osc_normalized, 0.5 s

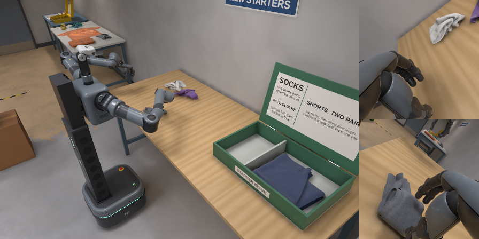R 488 -115 64, 2 24 -97, 14 96 24, 58, tips 16 10 124, 27 83 125, 6 84 125, -16 84 121. L 495 343 184, 0 0 -100, -100 -8 0, 47, tips 16 -15 124, 26 -78 125, 6 -78 124, -15 -78 121. Base. Camera -363 -1563 1076, 48 67 -56, 79 -61 -6

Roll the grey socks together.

[0.001, 0.025, -0.201, -0.104, 0.021, -0.015, -0.20, 0.000, 0.000, 0.000, 0.000, 0.000, 0.000, 0.000, 0.000, 0.000, 0.000, 0.000, 0.000, 0.000, 0.000, 0.000, 0.000, 0.000, 0.000, 0.02, 0.000, 0.000, 0.000, 0.000, 0.000, 0.000, 0.000, 0.000, 0.000, 0.000, 0.000, 0.000, 0.000, 0.000, 0.000]
